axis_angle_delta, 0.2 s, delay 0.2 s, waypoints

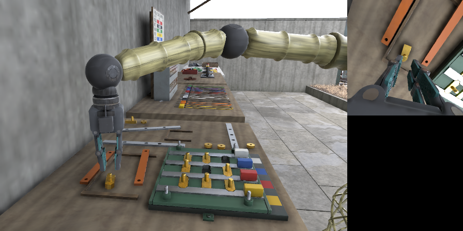R 991 27 82, 0 0 -100, -100 -4 0, 24. Base. Camera 907 664 373, -13 -96 -26, -99 13 1

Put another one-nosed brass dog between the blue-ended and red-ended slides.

position: 0.6 -0.1 -1.8; rotation: -0.06 -0.29 -0.96 2.0
base: 0.0 0.0 0.0
